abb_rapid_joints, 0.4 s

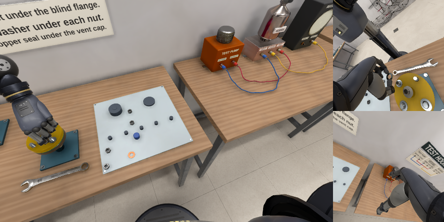R joints 132 59 -86 101 -86 98 -138, 479 -292 508, 0 0 -100, 100 0 0, 96, tips 15 -12 123, 21 106 124, 4 106 125, -13 107 122, -28 104 102. L joints 82 60 -87 90 118 -106 -120, 428 327 156, 0 -1 -100, 90 44 0, 9, tips 18 -30 107, 18 -63 108, 6 -45 64, -10 -41 57, -22 -41 52. Torso joints 745. Camera 124 -13 603, 60 -10 -79, -17 -99 0
T_ROB_R: MoveAbsJ [131.8,59.3,-85.8,101.0,-86.0,97.7,-137.8], vmax, fine, tool0;
T_ROB_R: g_MoveTo 96.0;
T_ROB_R: Set_thumb [14.9,-12.0,123.1];
T_ROB_R: Set_index [21.1,105.6,124.2];
T_ROB_R: Set_middle [3.9,106.3,125.3];
T_ROB_R: Set_ring [-12.5,106.7,121.6];
T_ROB_R: Set_little [-28.1,104.4,102.2];
T_ROB_L: MoveAbsJ [82.1,59.8,-87.3,90.1,117.9,-105.7,-120.4], vmax, fine, tool0;
T_ROB_L: g_MoveTo 9.1;
T_ROB_L: Set_thumb [17.7,-29.6,106.7];
T_ROB_L: Set_index [17.8,-62.8,108.5];
T_ROB_L: Set_middle [6.5,-44.5,64.2];
T_ROB_L: Set_ring [-10.3,-41.3,57.3];
T_ROB_L: Set_little [-21.7,-41.5,51.9];
Set_torso [744.7];

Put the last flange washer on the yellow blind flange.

T_ROB_R: MoveAbsJ [131.8,59.3,-85.8,100.9,-86.0,97.7,-138.0], vmax, fine, tool0;
T_ROB_L: MoveAbsJ [79.3,63.2,-87.3,83.7,112.6,-108.5,-132.0], vmax, fine, tool0;
T_ROB_L: g_MoveTo 0.0;
T_ROB_L: Set_thumb [18.3,-32.4,104.6];
T_ROB_L: Set_index [18.8,-57.0,106.0];
T_ROB_L: Set_middle [6.5,-44.6,64.1];
T_ROB_L: Set_ring [-10.5,-41.5,57.2];
T_ROB_L: Set_little [-21.2,-41.0,52.6];
